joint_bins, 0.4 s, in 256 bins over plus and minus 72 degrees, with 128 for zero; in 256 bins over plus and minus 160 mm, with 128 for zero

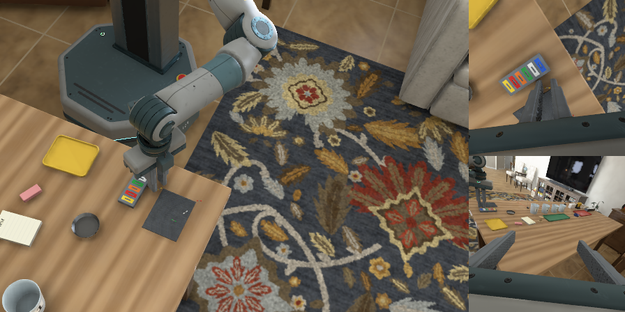R joints 32 26 -19 122 -119 62 -16, 645 -62 226, 56 78 -26, 83 -55 13, 128. L joints 41 60 -30 84 -114 101 82, 576 581 20, 0 0 -100, -96 29 0, 16. Torso joints 647. Camera 1008 937 1070, -48 -20 -85, -52 85 10

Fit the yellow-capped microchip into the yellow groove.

128 128 128 128 128 128 128 255 128 127 127 127 127 128 128 33 128
